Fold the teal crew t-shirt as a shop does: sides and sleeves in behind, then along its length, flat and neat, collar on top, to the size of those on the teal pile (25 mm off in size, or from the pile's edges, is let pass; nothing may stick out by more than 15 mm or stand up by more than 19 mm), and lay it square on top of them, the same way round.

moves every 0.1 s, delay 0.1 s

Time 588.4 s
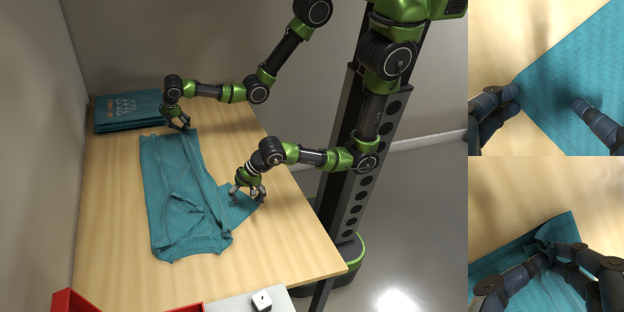C539 R443710558534593515594467491000t500496643i512515643m488509648e523665571 L515715458500600500401500489056t500537645i512463646m488464646e613680482

hold
Lm500500501
L501503500
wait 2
L500503500t500495500i500505500m500505500
L499503500
L498502500t500495500m500505500
L498502500t500495500i500505500m500505500
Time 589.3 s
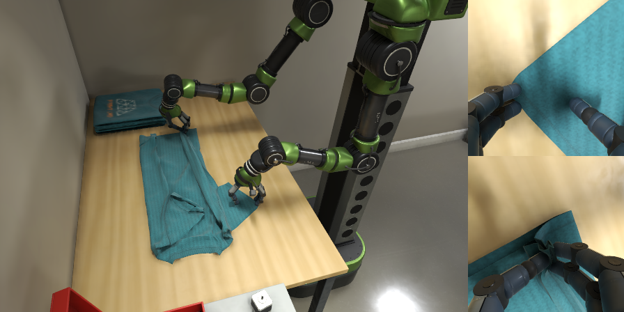C539 R443710558534593515594467491000t500496643i512515643m488509648e523665571 L514715457500600500401500489052t500535646i512465646m488466647e613680482

L499503500t500495500i500505500m500505500
L499503500t500495500m500506500
L499503500t500495500i500504501m500506500
L498503500t500495500i500504501m500506500
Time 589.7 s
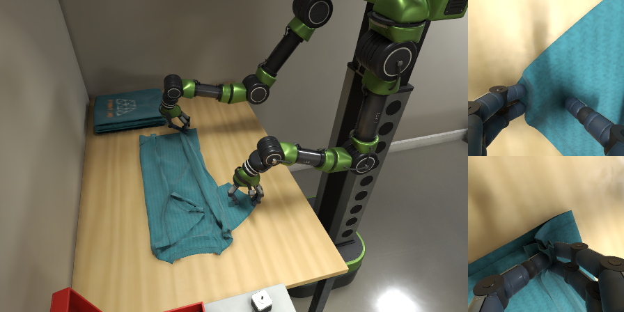C539 R443710558534593515594467491000t500496643i512515643m488509648e523665571 L513715457499600500401499489041t500529646i512470646m488472647e611681481

L498503500t500495500i500505500m500506500
L498503500t500495500i500505500m500506500
L498503500t500495500i500505500m500506500
L498503500t500495500i500505500m500506500
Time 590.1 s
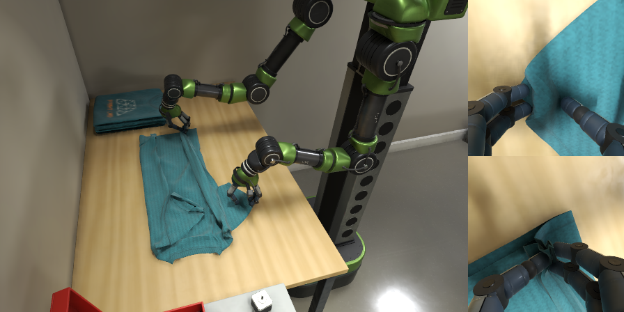C539 R443710558534593515594467491000t500496643i512515643m488509648e523665571 L512715457500600500401500489030t500524646i512474646m488478647e610681481

L498503500t500495500i500505500m500505500
L498503500t500495500i500505500m500506500
L498503500t500495500i500504500m500505500
L499503500t500495500i500504500m500505500
